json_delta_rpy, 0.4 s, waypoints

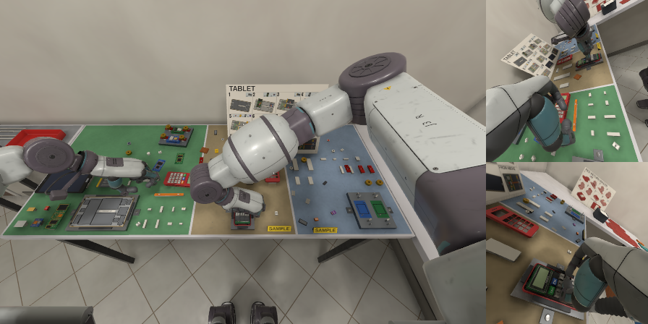R 380 -18 26, 1 0 -100, -11 -99 0, 1, tips 24 40 134, 27 69 136, 9 55 81. L 428 343 114, 0 0 -100, -45 90 0, 12, tips 24 -35 133, 26 -81 135, 9 -54 92. Base. Head 0 53. Camera 121 0 666, 60 0 -80, 0 -100 0

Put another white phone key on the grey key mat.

{"right": {"position": {"x": 13.8, "y": -21.0, "z": 24.4}, "rotation": {"roll": 0.0, "pitch": 0.1, "yaw": -14.3}, "grip": 0.07, "thumb": {"thumb_x": -0.1, "thumb_y": -5.0, "thumb_z": -0.4}, "index": {"index_x": -1.0, "index_y": 8.2, "index_z": -0.5}, "middle": {"middle_x": 0.0, "middle_y": -0.5, "middle_z": 5.5}}, "left": {"position": {"x": 0.1, "y": 0.0, "z": 0.0}, "thumb": {"thumb_x": 0.1, "thumb_y": -0.2, "thumb_z": 0.0}, "index": {"index_x": -0.7, "index_y": 0.0, "index_z": -0.1}, "middle": {"middle_x": 0.0, "middle_y": -0.1, "middle_z": -0.3}}}
